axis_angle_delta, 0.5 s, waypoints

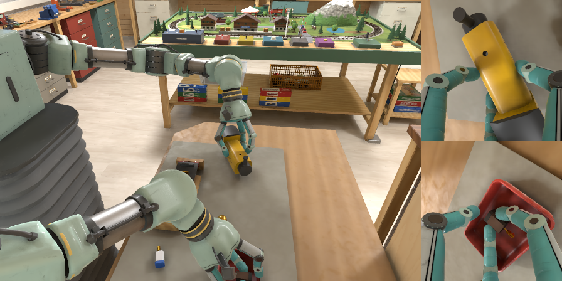R 673 -169 36, 56 0 -83, -83 0 -56, 25, tips 0 -28 147, 16 6 147, -15 5 146. L 640 217 65, 21 -40 -89, -93 -37 -5, 51, tips 0 44 147, 21 -15 145, -27 -16 146. Base. Camera 660 -509 574, -13 83 -55, 99 14 -1

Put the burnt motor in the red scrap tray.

right position: 0.0 0.0 0.0; gripper: 3.2; thumb: 0.0 -0.1 0.0; index: 0.4 0.2 0.0; middle: -0.5 0.3 0.0
left position: 0.0 0.0 0.1; rotation: -0.19 0.98 -0.08 0.1; gripper: 3.6; thumb: 0.0 -2.2 -0.6; index: -0.2 1.6 -0.4; middle: 0.1 1.2 -0.3
base: 0.0 0.0 0.0
